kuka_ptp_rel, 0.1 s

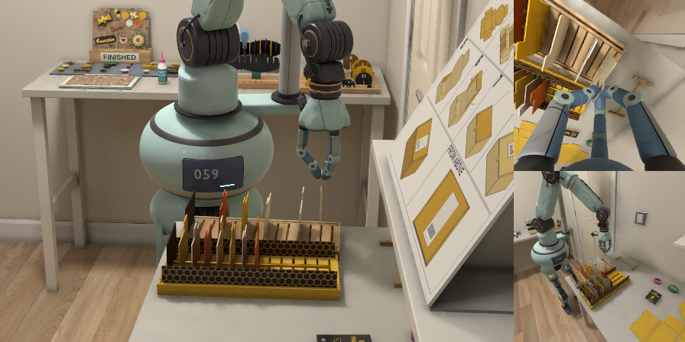R joints -20 25 102 -4 45 -53, 455 171 158, 1 0 -100, 25 97 1, 0, tips 0 -8 146, 5 5 146, -6 5 145. Torso joints 281. Base. Camera 1928 -191 689, -93 15 -33, 15 99 1

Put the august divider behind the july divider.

PTP_REL {A1 1.97, A2 0.21, A3 -2.93, A4 0.70, A5 2.88, A6 -3.05}
GRIP(7.8)
